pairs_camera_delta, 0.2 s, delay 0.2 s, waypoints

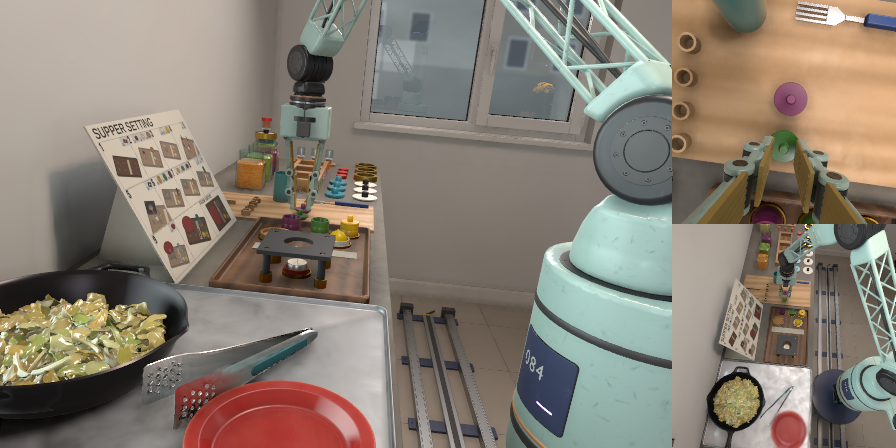R -90 -62 1338, -8 96 28, 99 10 -3, 28. Base. Camera 385, 9 -96 -28

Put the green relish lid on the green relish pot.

position x=-1 y=+14 z=+4 rotation rx=+0.0 ry=+0.2 rz=+0.2 | base forward=+0 left=+0 turn_left=+0.0
